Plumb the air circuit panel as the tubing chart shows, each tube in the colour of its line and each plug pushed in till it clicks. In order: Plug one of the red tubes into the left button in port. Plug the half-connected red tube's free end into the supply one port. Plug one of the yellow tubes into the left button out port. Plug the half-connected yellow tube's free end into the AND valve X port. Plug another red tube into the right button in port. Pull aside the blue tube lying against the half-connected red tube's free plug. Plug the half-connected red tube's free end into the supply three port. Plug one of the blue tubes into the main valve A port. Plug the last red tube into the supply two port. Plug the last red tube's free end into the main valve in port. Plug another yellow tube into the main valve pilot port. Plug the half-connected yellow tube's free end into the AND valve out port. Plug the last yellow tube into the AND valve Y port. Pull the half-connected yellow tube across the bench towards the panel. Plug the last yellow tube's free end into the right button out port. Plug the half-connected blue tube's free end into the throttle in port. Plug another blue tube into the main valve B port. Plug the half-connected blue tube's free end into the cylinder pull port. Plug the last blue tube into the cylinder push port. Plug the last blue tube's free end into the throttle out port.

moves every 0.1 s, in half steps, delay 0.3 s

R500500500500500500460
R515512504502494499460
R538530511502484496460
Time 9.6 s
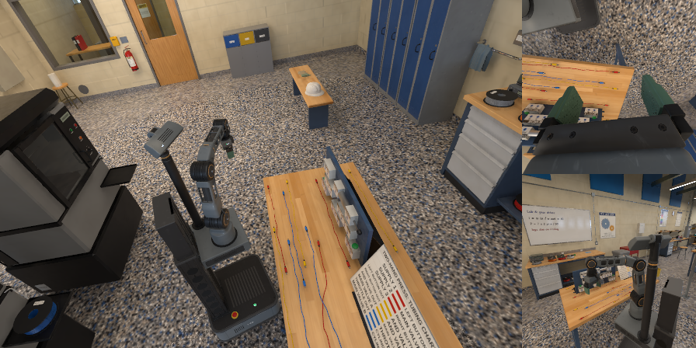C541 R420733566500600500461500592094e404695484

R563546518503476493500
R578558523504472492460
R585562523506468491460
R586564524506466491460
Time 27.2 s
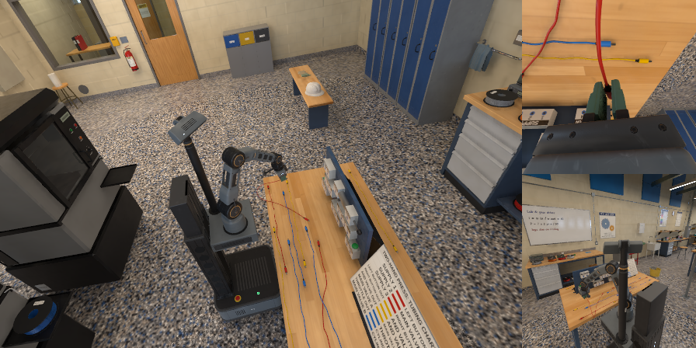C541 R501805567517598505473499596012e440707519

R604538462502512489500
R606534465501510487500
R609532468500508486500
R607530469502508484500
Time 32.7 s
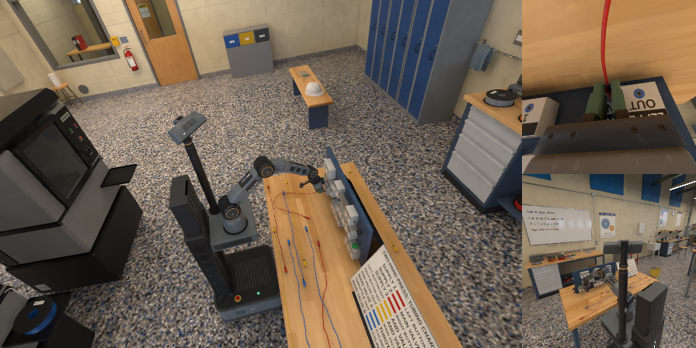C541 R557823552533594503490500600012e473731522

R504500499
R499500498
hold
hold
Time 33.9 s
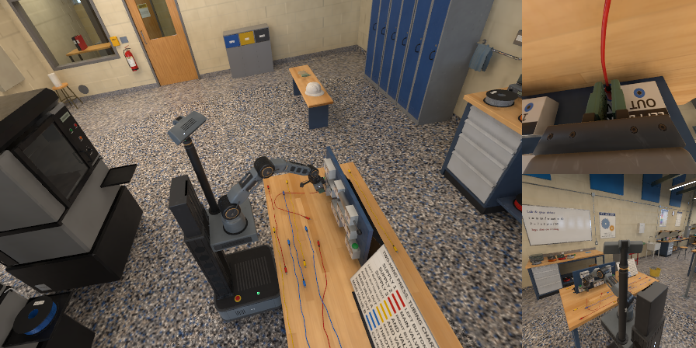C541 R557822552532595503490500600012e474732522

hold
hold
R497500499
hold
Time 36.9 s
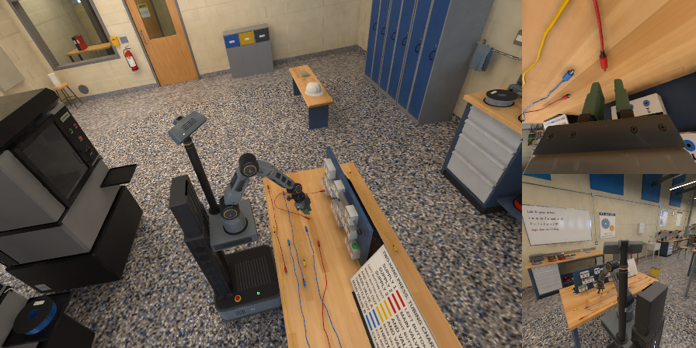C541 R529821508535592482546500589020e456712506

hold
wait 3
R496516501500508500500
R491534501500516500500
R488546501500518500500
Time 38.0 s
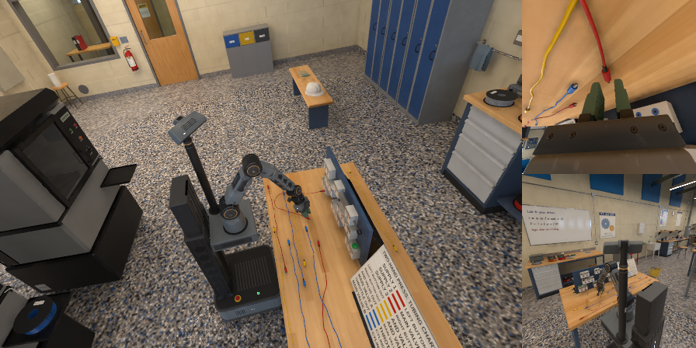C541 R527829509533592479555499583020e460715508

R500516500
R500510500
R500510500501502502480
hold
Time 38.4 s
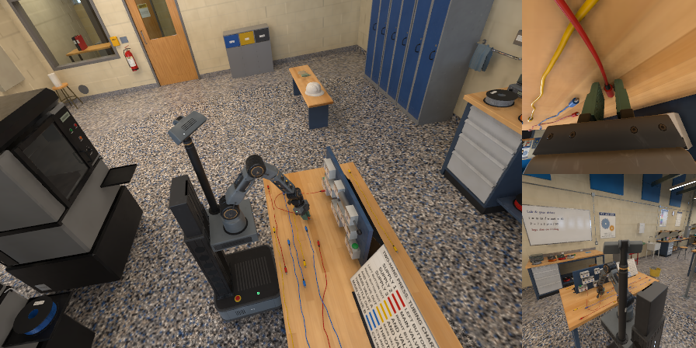C541 R527834509533592478557500582020e464718509

hold
hold
hold
hold
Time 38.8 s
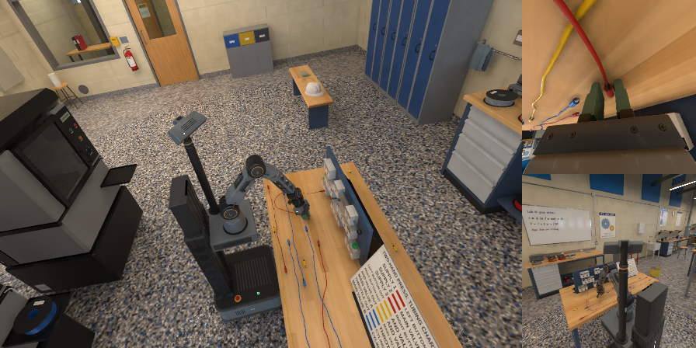C541 R527834509532592478558500582019e464718509

hold
hold
R504506502502500499514
R504502502502500499505
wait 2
R500502500
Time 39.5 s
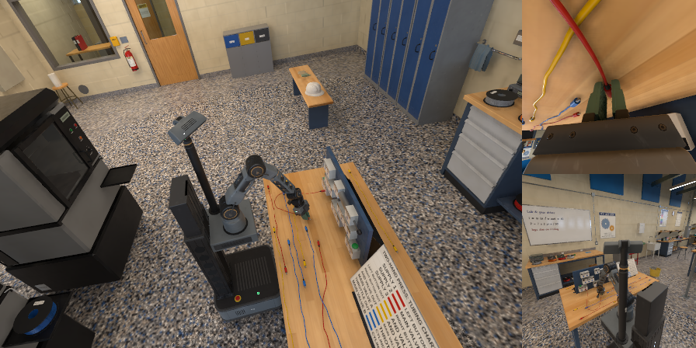C541 R526834508532592478558500582012e464718509

hold
hold
hold
R500500500
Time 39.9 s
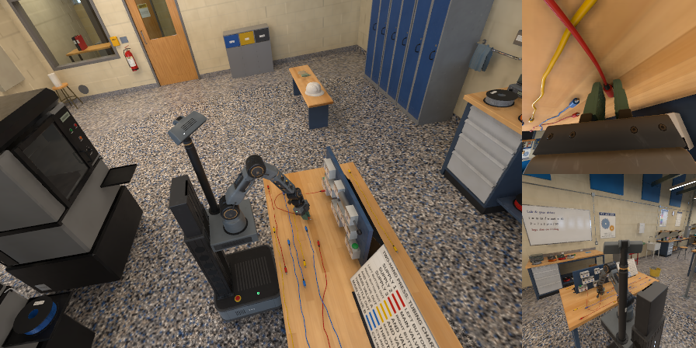C541 R527834509532592478558499582017e464718509

R498500501
R497502502
hold
R498504501
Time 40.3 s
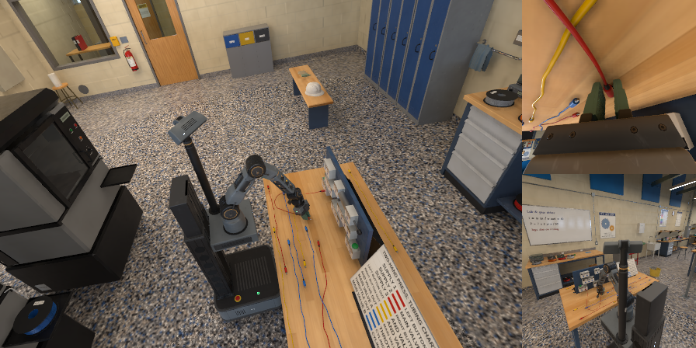C541 R527834509532592478558499582017e464718509

R498504501500500500500
R498504501500500500483
hold
hold
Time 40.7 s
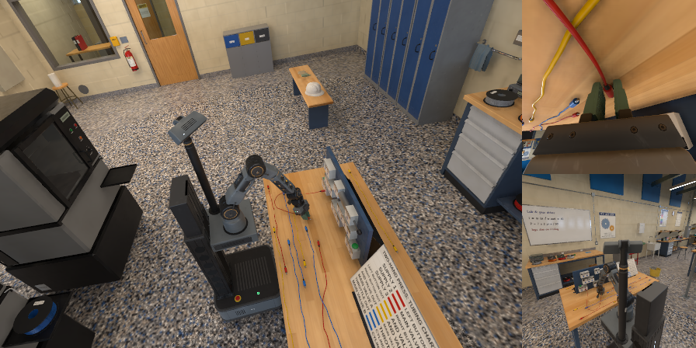C541 R527834509532592478558499582017e464718509

hold
hold
R501504502
hold
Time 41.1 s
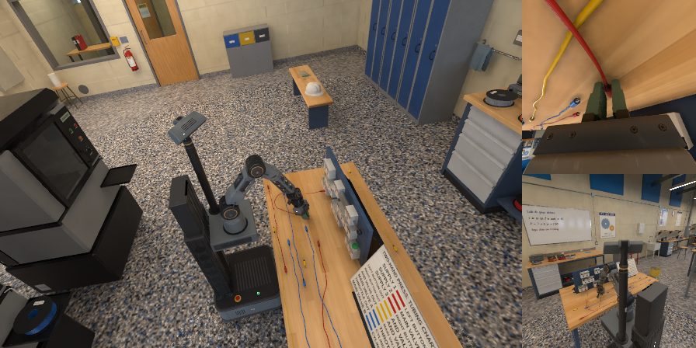C541 R526834509532592478558500582012e464718509

hold
R506472501500496500500
R513442501500490500500
R528432498500478500500
R542444498500468500500
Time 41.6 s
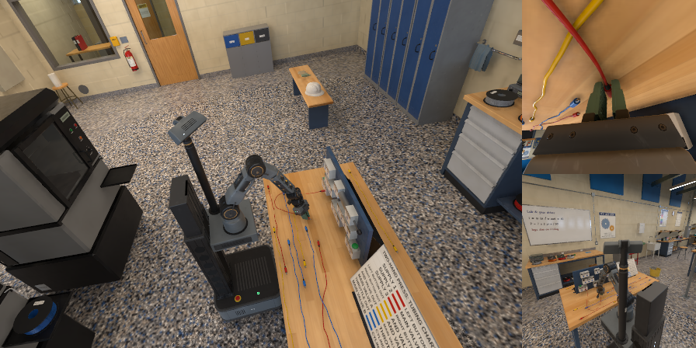C541 R526834509532592478557500582012e464718509

R549454498500462500500
R549462498500460500500
R548476499500460500500
R548492499500462500500
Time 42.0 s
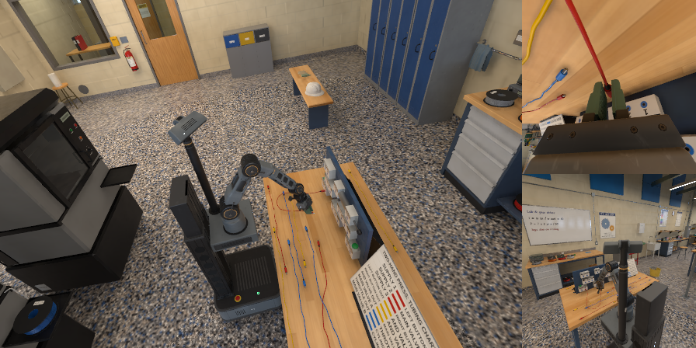C541 R533821509536592484541500591012e458713507

R548506499500462500500
R546516501500462500500
R547522502499466498500
R544520502499474498500
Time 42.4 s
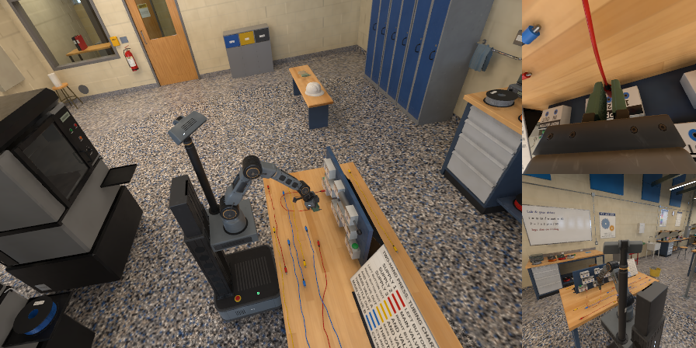C541 R545817509539592497510499599012e462716503

R540518502500484500500
R533512502
R520506501
hold
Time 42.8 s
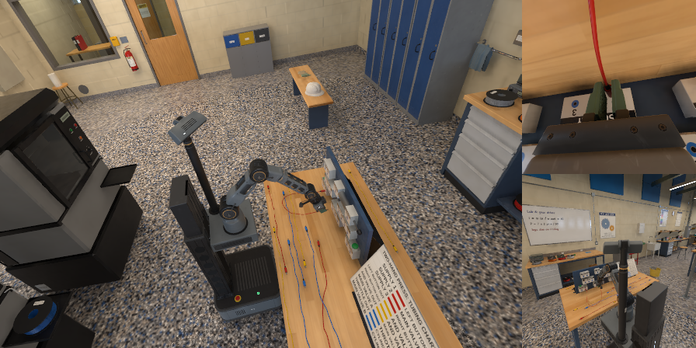C541 R555822509539592504491500600012e470722502

hold
hold
hold
hold
R506500506500498500500
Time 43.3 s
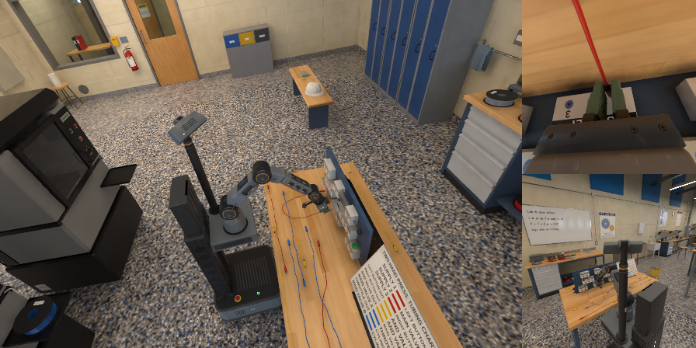C541 R557822509539592504490500600012e471724502

R512500511499498498500
R514500510
R512498504
R513498501
R518500502
R521500503
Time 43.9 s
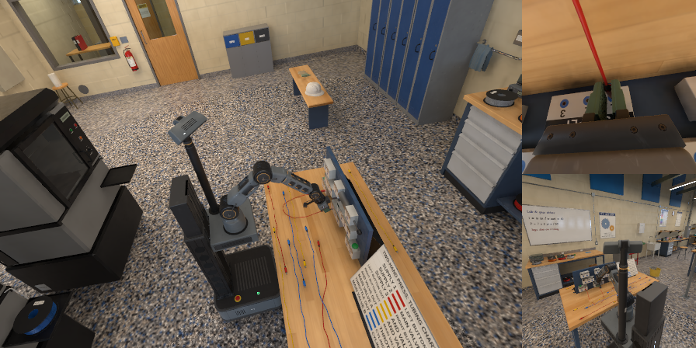C541 R559822511540592504490500599012e472725503

R521500503
R520498501
R513498501
R504498499
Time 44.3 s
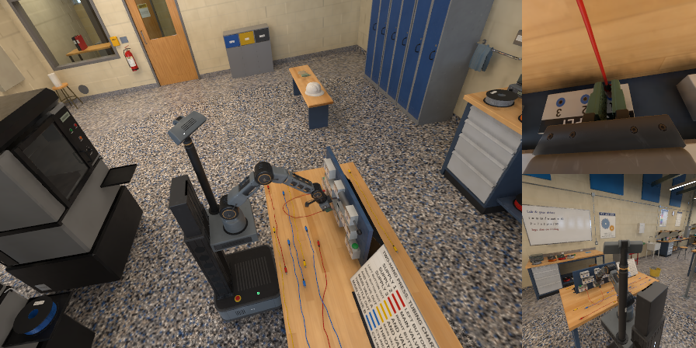C541 R562822511539592504490500599012e474727503

R499498498
R497498499
hold
hold
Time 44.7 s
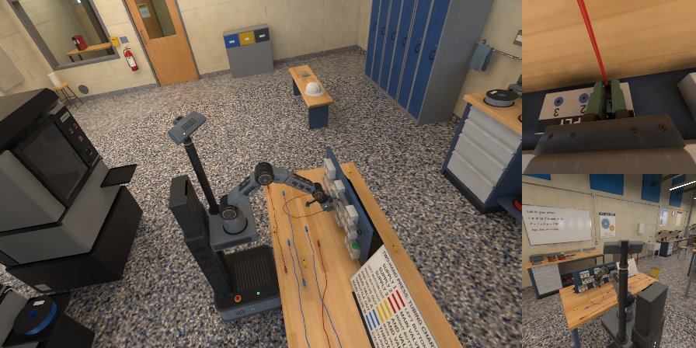C541 R563822511539592504490500599012e474727503

hold
R500500500500500500514
R500500500500500500505
hold
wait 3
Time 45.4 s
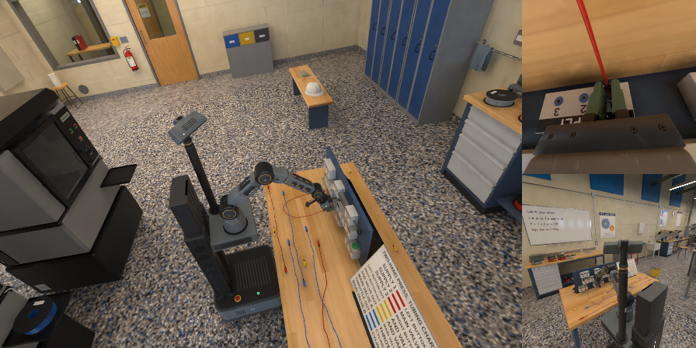C541 R563822511540592504490500599012e474727503

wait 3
R494500499
R492502498500500500483
R494502499
hold
R500500500
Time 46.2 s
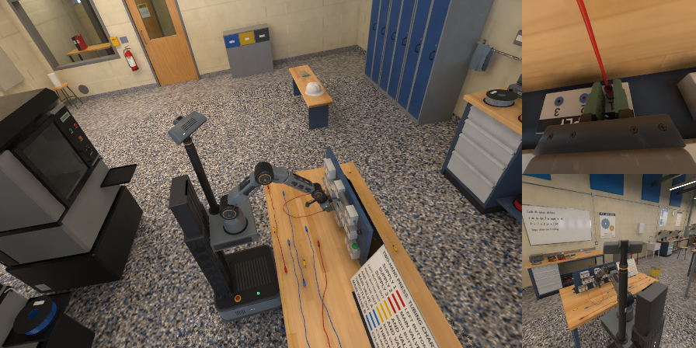C541 R562822511540592504490500599017e474726503

hold
hold
hold
hold
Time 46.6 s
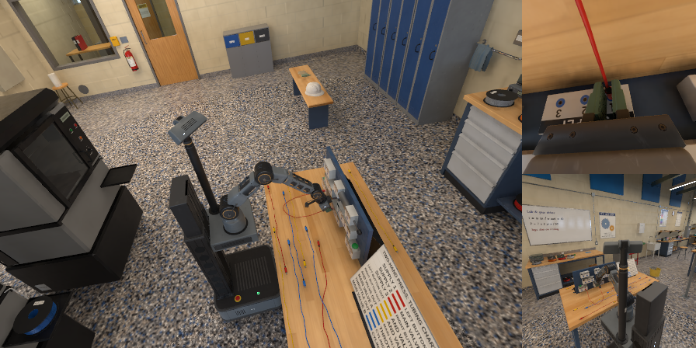C541 R561823511540592504490500599012e474726503

hold
R506500501
R513500501
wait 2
R507500500
R502500499
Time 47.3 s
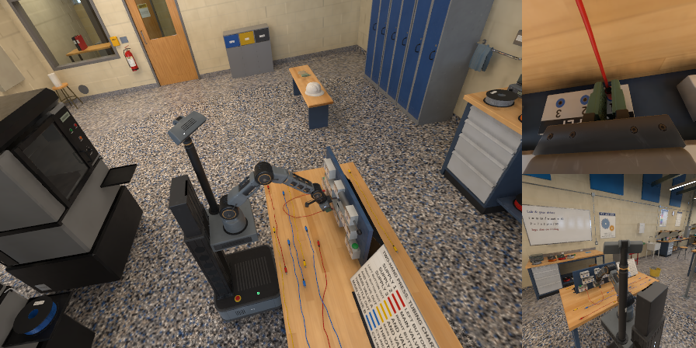C541 R561823511539592504490500599012e474727503

R500500500
hold
hold
R500500500500500500515
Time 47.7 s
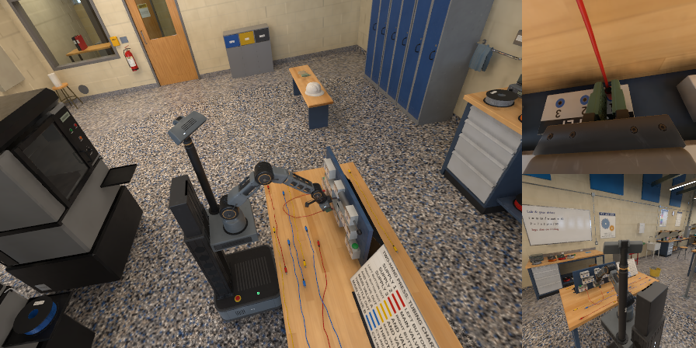C541 R561823511539592504490500599012e474726503

R500500500500500500508
hold
hold
hold
hold
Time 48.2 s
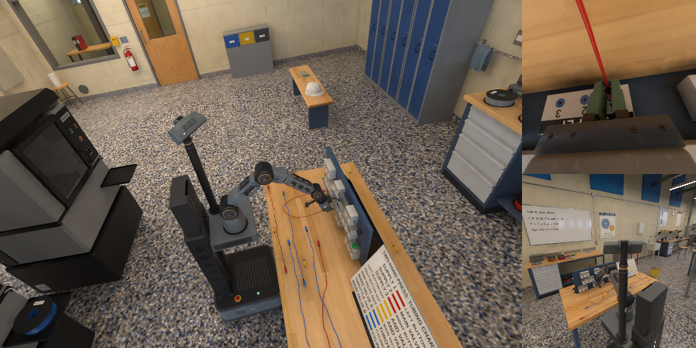C541 R561823511540592504490500599018e474726503

hold
hold
hold
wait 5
R492486503500498500500
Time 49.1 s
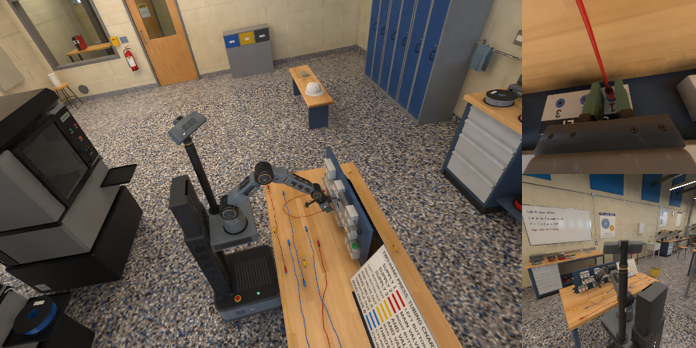C541 R561823511540592504490500599020e474726503

R478462507500494500500
R465458523500486500500
R456478549500474500500
R453498567500466500500
R452502573500464500500
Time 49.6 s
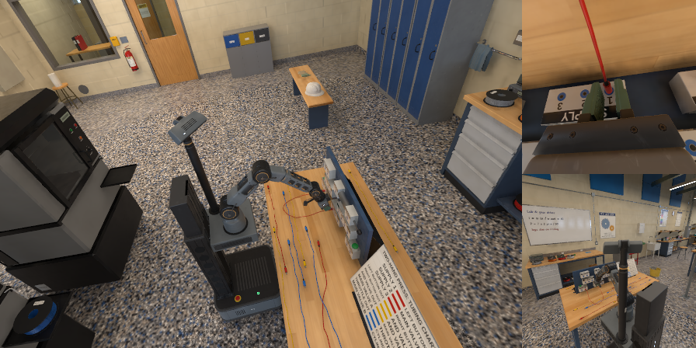C541 R557817514540592506484500599020e469721503

R451504571501464502500
R453504570501464502500
R454504572500464500500
R453504570500462500500
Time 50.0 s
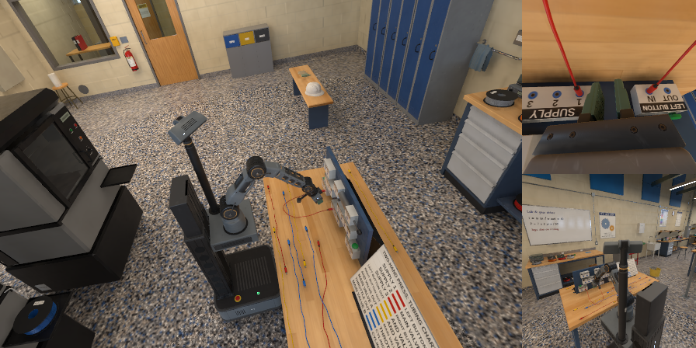C541 R548817527537592515462500593020e465718507

R453504570501462502500
R453504570501464502500
R451504571500464500500
R451504571500464500500
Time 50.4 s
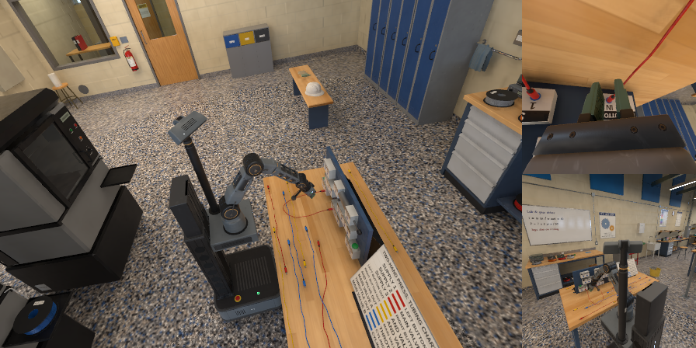C541 R538818542532592524438500579020e461716511

R451504571501464502500
R453504570501462502500
R452504568500462500500
R452504568500464500500
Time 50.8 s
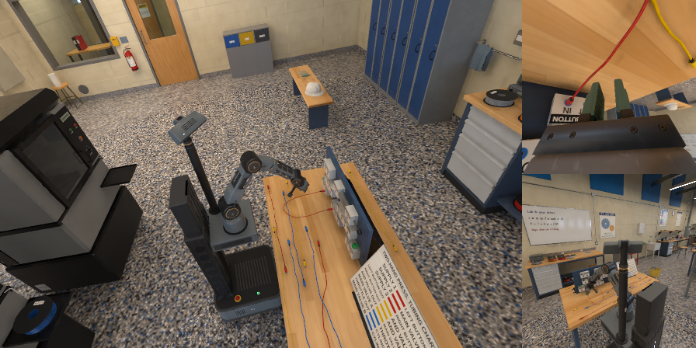C541 R527818557524592532420500559020e458715516

R450504569501464502500
R452504568501464502500
R452504568500464500500
R452504568500462500500
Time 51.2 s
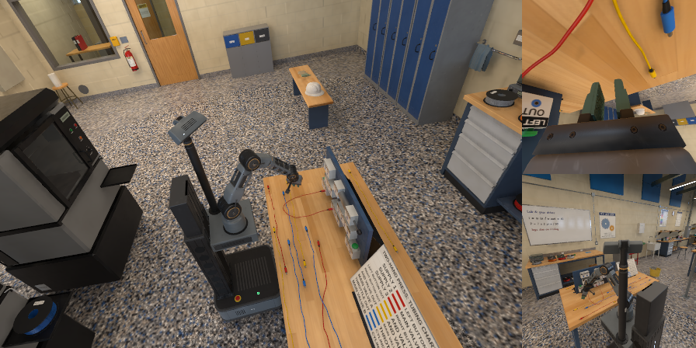C541 R517819573514592537406500535020e456716521

R454504564500464500500
R460502558501470502500
R466502547501476502500
R476502533502482499500
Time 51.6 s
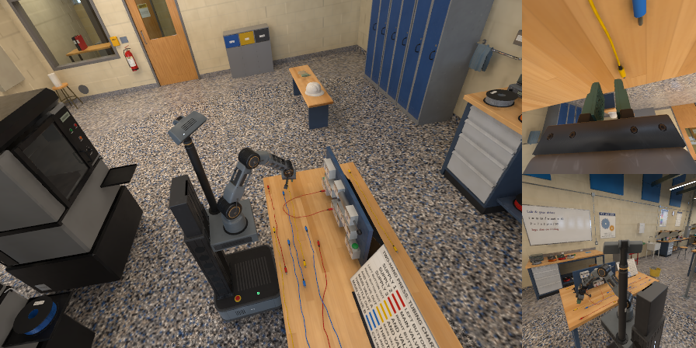C541 R505821589502592539400500504020e455718530

R486500519502490499500
hold
hold
hold
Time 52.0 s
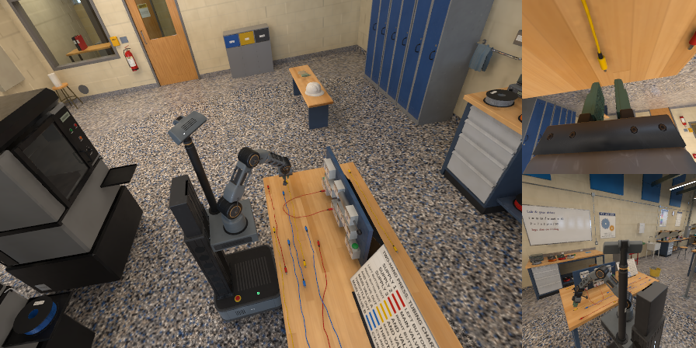C541 R500821597496592539400500491020e454720533

R500500500
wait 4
R509526492
R517552482
R515560483
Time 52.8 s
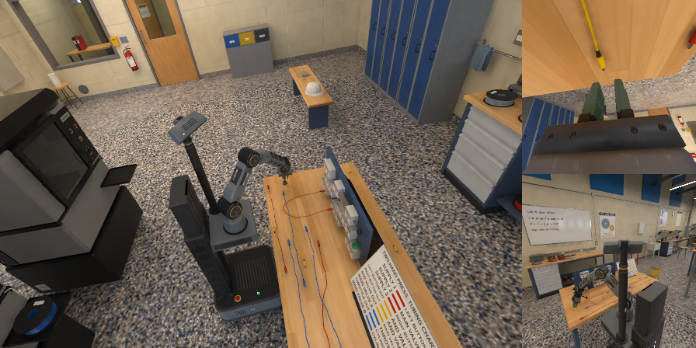C541 R500821597496592539400500491020e454720533

R506550491
R501536497
R502522499
R500510500
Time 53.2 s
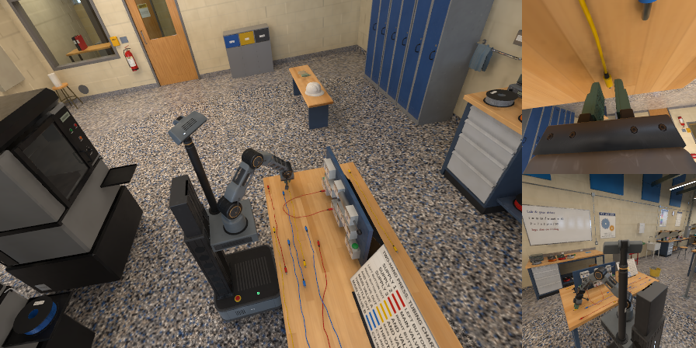C541 R502831594496592539400500491020e458724535

R500506500
hold
R500506500500500500480
hold
hold
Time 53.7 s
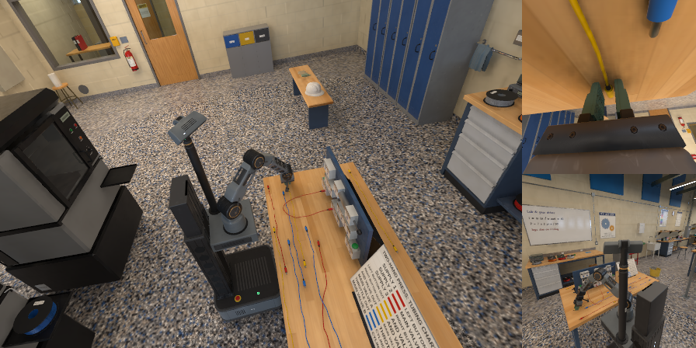C541 R502834594496592539400500491020e460727536

hold
hold
hold
hold
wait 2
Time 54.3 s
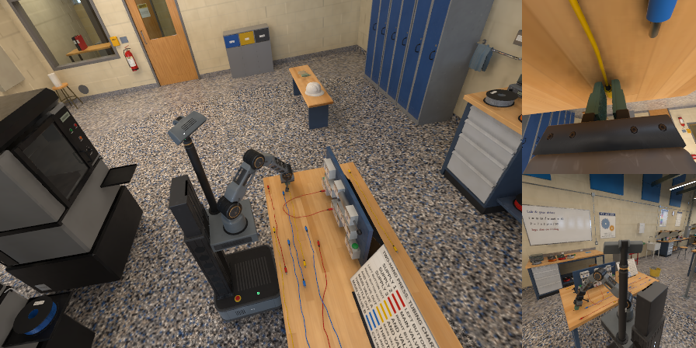C541 R502834594496592539400500491012e460727536

hold
R502478496500504500500
R506450491500510500500
R513446484500522500500
R518464476498532501500
R521476474498538501500
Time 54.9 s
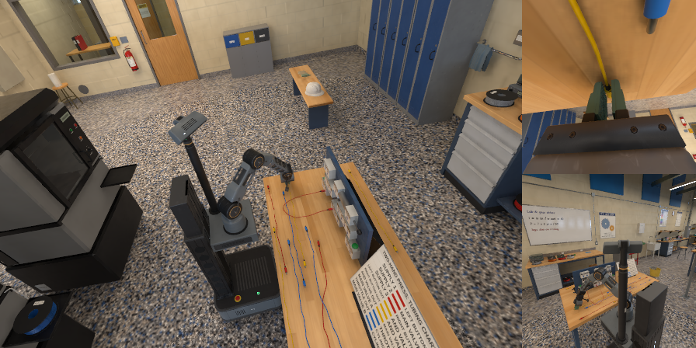C541 R503829593498592540400500494011e458723534

R522476471500538500500
R522476471500538500500
R523478473500538500500
R524480472500538500500
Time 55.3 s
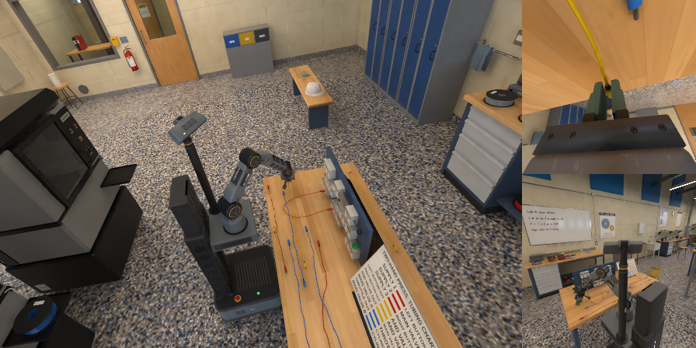C541 R506823588506592539401500517011e456720531

R526482471500538500500
R529484471500538500500
R532488472500538500500
R537492473500538500500
